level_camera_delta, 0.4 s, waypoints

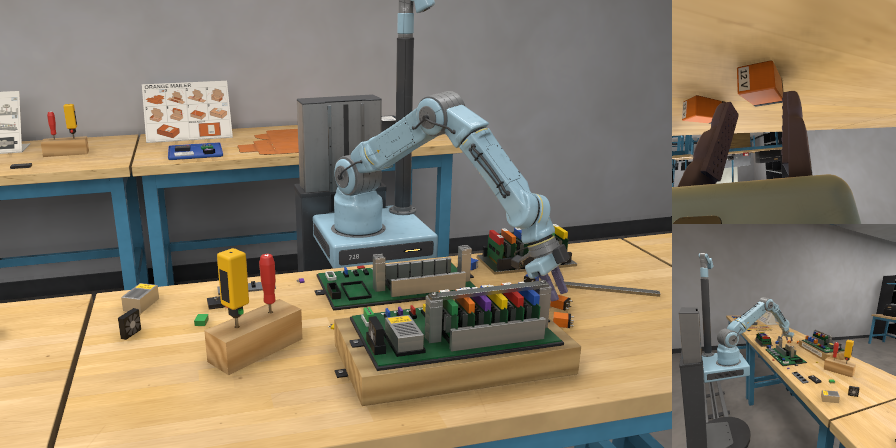R 503 649 1371, 37 87 -33, 65 1 76, 40. Base. Camera 686, -1 33 94, 100 2 0

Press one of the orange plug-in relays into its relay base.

R503521496500500500500
